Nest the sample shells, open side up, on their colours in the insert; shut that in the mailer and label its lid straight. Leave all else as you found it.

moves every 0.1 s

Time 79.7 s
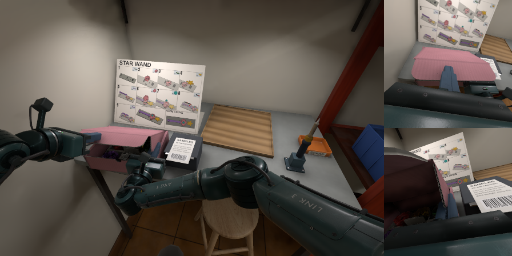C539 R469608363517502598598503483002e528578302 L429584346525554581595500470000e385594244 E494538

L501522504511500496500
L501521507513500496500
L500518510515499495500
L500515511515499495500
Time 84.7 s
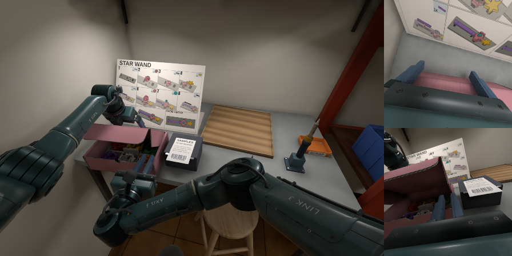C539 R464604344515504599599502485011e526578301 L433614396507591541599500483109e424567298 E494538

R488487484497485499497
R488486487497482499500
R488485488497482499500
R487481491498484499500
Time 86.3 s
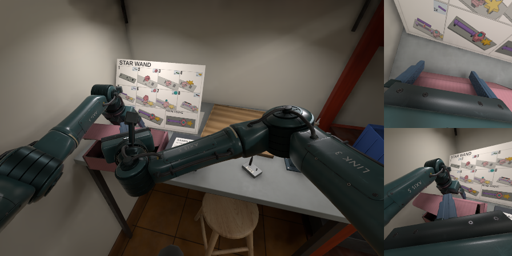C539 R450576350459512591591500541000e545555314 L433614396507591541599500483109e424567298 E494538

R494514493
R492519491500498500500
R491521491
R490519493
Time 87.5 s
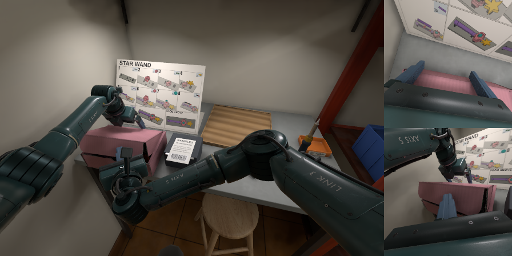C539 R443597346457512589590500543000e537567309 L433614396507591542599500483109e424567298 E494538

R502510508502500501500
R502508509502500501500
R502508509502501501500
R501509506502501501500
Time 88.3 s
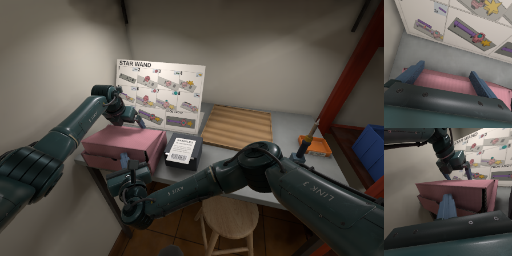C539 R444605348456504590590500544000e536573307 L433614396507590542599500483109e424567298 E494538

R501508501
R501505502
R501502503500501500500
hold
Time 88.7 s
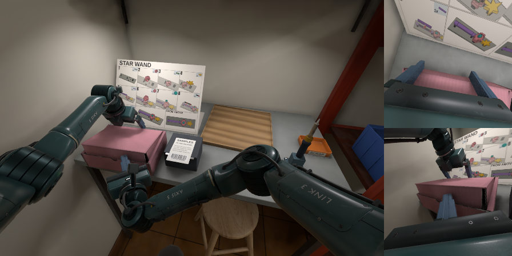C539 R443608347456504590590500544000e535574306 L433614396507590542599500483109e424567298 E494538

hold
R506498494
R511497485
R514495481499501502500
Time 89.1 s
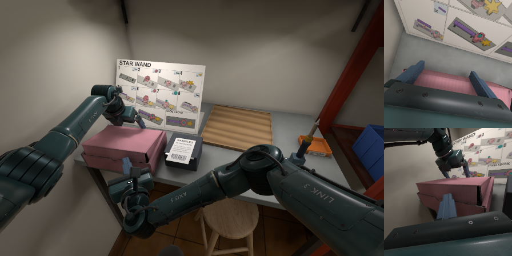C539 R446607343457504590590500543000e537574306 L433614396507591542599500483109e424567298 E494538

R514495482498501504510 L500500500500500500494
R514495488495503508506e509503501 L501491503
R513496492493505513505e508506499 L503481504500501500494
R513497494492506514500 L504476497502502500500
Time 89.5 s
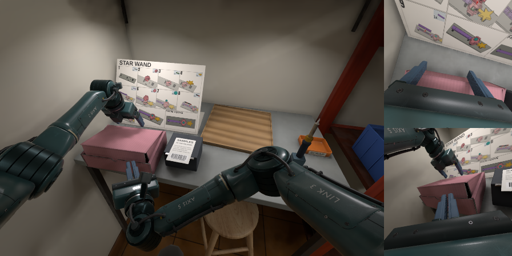C539 R452605338460505592591513539004e541576306 L433611397508591542599500483098e425565299 E494538

R513498495493505514504 L503477487505501499500e477522486
R513497497493505513500 L501483477507500498500
R514498497493505513500 L501486471509500498500
R515498497492506514503 L501488466510500498496
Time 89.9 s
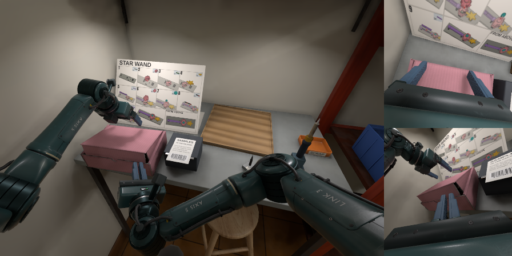C539 R458604336466508594589536530007e546580305 L434602388509586551598500482098e413577290 E494538

R514498496492506515500 L501489462510500498500
R515497496492506515500 L501488460510500497497
R516497496491505515500 L501488460510500497500
R516497496491506516504 L501491462510500498500
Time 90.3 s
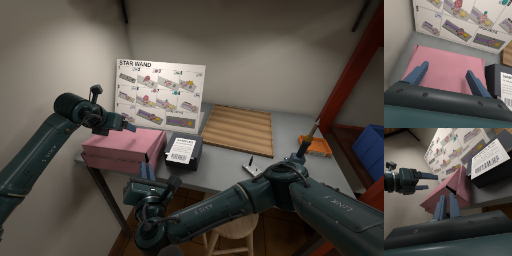C539 R464603335471513595580558517009e551584303 L435597372512577563598500482091e400587276 E494538

R516498496492506516500e511508496 L501500469508500498500e485517468
R515498495492506515500 L500510477505501498500
R515497496491506515500 L499518486
R515498496491506516504 L499522492
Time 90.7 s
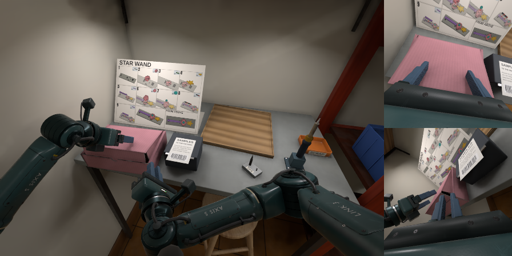C539 R472602332476519595562578500017e556588301 L435601361514571569598500481091e395593264 E494538

R516498495491506516500 L500523496
R516498495491506515500 L499522497
R515498496492506515500 L499521498
R515498496492506515504 L499518498
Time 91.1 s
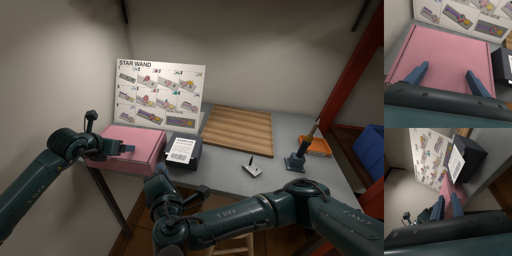C539 R478601330479526594542590484021e562592297 L434609360514571570598500481091e394596260 E494538

R515498495491506515500 L500511499
R515498495491506516500e513506493
R514498496492506516500
R514498496492506515505
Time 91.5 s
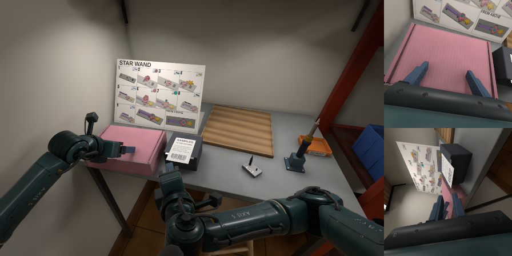C539 R485600328480533592517594470025e568595294 L434610360514570570598500481091e394596259 E494538

R514498495491506515500
R515498495491505515500
R515498496491505515500
R512498497493505513500
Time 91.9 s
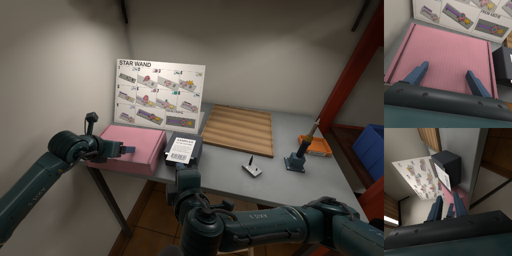C539 R491599326478540589493590457026e574598289 L434610360514570570598500481091e394596259 E494538

R506499498496503507500
R501500500499501502503
hold
hold
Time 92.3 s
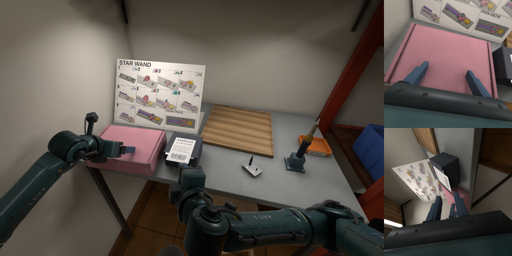C539 R492599325478541589489589456029e575599287 L434610360514570570598500481091e394596259 E494538

R500500500
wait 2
R498504510 L500494500
R495509520 L498483501499500500489
R494512527 L491472507
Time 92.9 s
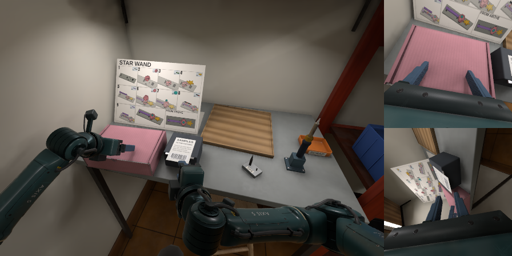C539 R491600330478541589489589456029e575599287 L434607360514570570598500481090e394595260 E494538

R494512527500499500500e502493506 L484469512501501500469
R495511525 L474471520503502500500
R496509522 L466475525504502499468
R496507518 L462477528504503499500
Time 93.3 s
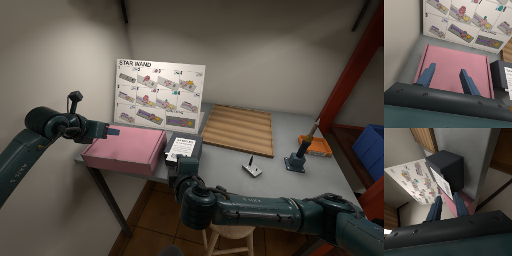C539 R489605340478541588490589456029e575597290 L424595368516568572598500479054e391588265 E494538

R496505516500500500497 L463478527503503499476
R497504513 L470482522503502500500
R498503509500500500493 L478487516503501500500
R498500505 L488493508
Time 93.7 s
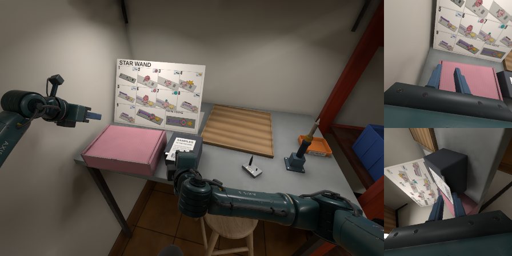C539 R488607346478541588490589456021e574596291 L411587378519565574597500475030e389582270 E494538

R499499503500499500494 L496498503
R500498500
R500498499500500500495
R500498500
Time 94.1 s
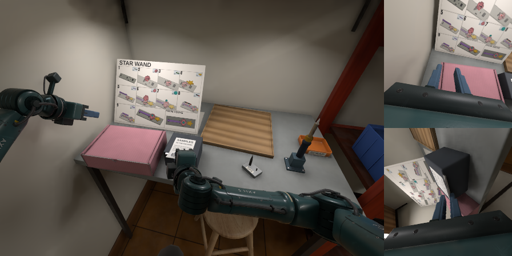C539 R488606347477541588490589456009e574596291 L410586378519564574597500476030e389582270 E494538

R500498500
hold
hold
R500500500500500500491
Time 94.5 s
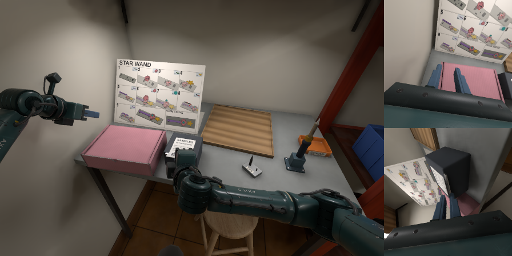C539 R488606347477541588490589456009e574596291 L410586378519564574597500476030e389582270 E494538

hold
hold
hold
R500499500
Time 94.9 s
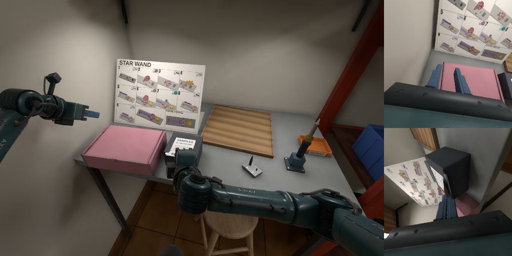C539 R488606347477541588490589456000e574596291 L410586378519564574597500476030e389582270 E494538

R500495500
R500491500
R500489500
R500489499
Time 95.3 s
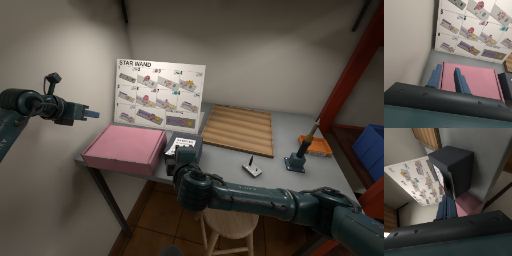C539 R488603347477541588490589456000e574595292 L410586378519564574597500476030e389582270 E494538

R500492500
hold
R500500500
hold
hold
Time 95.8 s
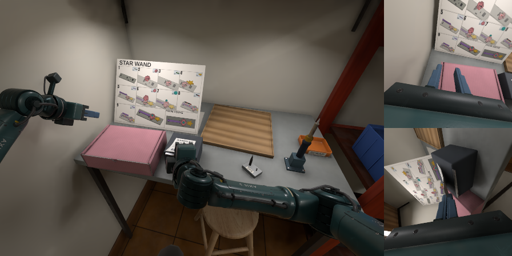C539 R488601347477541588490589456000e574594293 L410586378519564574597500476030e389582270 E494538

hold
R500489500
R499477500
R497469501e493488512
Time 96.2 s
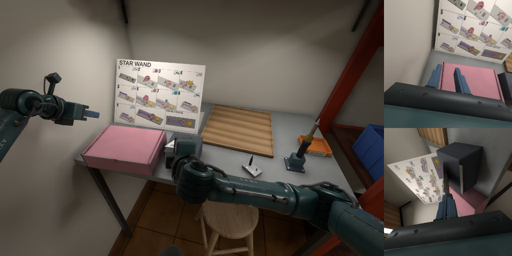C539 R487594346477541588490589456000e573593294 L410586378519564574597500476030e389582270 E494538

R492470503e488487514
R478479508500499500500e475490513
R462491513e463493512
R452498516500499500500
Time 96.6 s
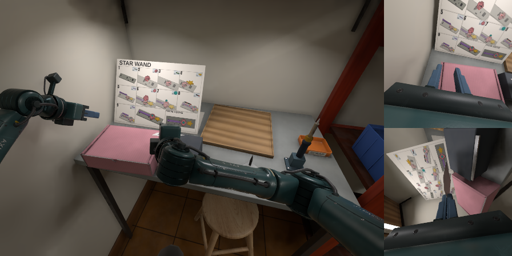C539 R478587350477541588490589456000e563589300 L410586378519564574597500476030e389582270 E494538

R448501517500498500500
R447503517
R447504517500498500500
R447503516
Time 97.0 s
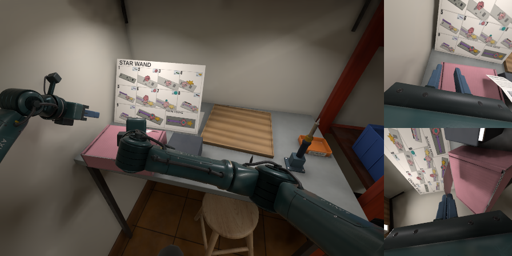C539 R453588359475542587492589455000e542585302 L410586378519564574597500476030e389582270 E494538

R450503515500498501500
R459503513501498501500
R471502510
R485501505500499500500
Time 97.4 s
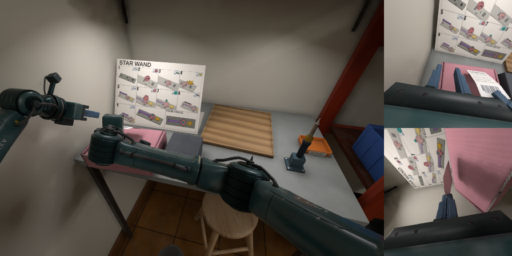C539 R439589363473541587492589456000e526579300 L410586378519564574597500476030e389582270 E494538

hold
R500501500
hold
R500502500
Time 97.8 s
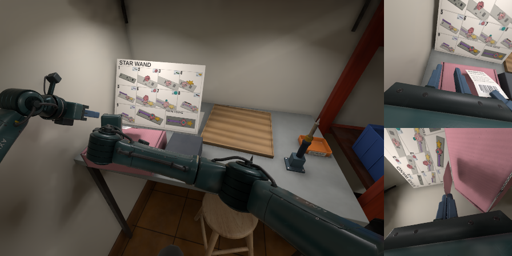C539 R437589364473541587492589455000e525579299 L410586378519564574597500476030e389582270 E494538

R501509499
R502517498
R502520497e504506498
R501519495
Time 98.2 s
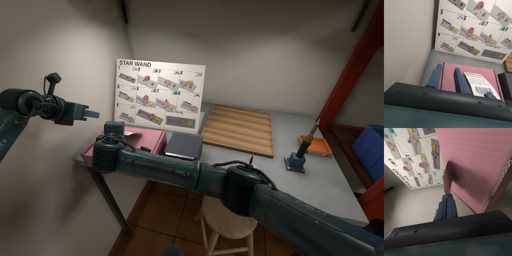C539 R438595363473541587492589455000e526581298 L410586378519564574597500476030e389582270 E494538

R500518494
R499517493
R499516494
R499515495
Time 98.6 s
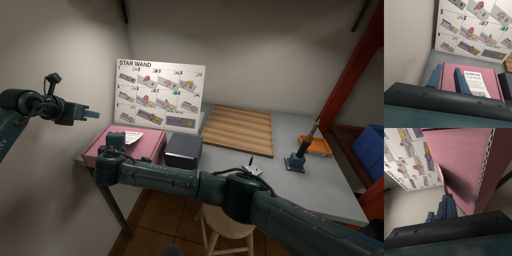C539 R438603360473541587492589455000e526584296 L410586378519564574597500476030e389582270 E494538

R499512497
R499509497500500500510
R500504499500500500508
R500499500500500500506
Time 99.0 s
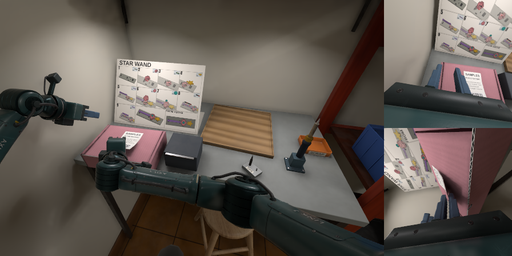C539 R437606359473541587492589455006e526586295 L410586378519564574597500476030e389582270 E494538

R500497500
R500497500500500500505
R500497499
R500497497
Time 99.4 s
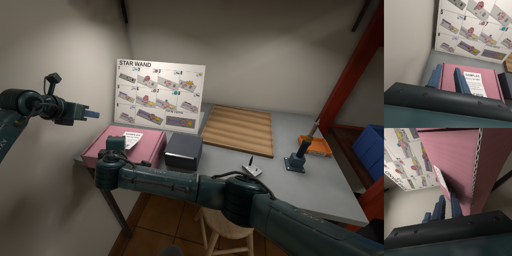C539 R437605359473541587492589455014e526586295 L410586378519564574597500476030e389582270 E494538

R499498491
R498498483500500500506
R499493478
R505487478500500499500
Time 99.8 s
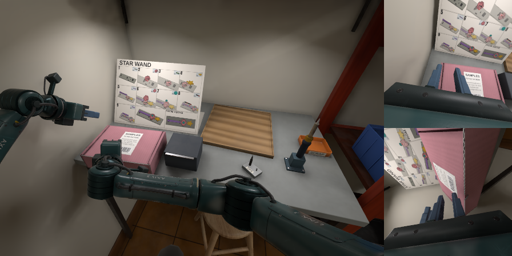C539 R437603353473541587492589455020e526587294 L410586378519564574597500476030e389582270 E494538

R524488482501500493500
R543492486502500488505e533503512
R553494488503499486500
R556495489503499485500 L502501499500500500492
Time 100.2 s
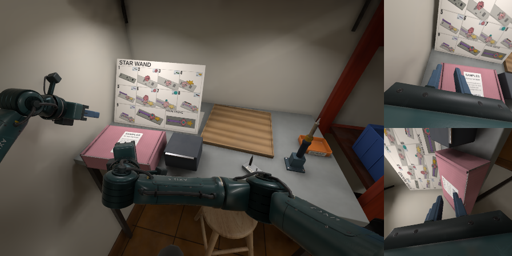C539 R452599345478542588505590458025e538589298 L410586378519564574597500476030e389582270 E494538

R556495490503500485500 L510506496499499500500
R556495490504500485504 L520512491499498500483
R556495490503500486500 L531519487499497501500
R554495490503500486500e541492504 L537522484498496501487e512519494
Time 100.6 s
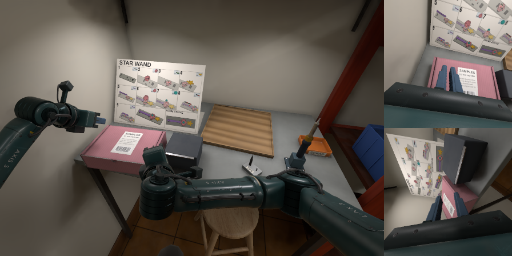C539 R479596340487542590526589462029e557588300 L420592374516566574598500479004e391585268 E494538

R545496491503500488500e535491503 L534520485498497500500
R534497494502500491500 L525515489499498500500
R519499497501500494500 L513509494499499500500
hold
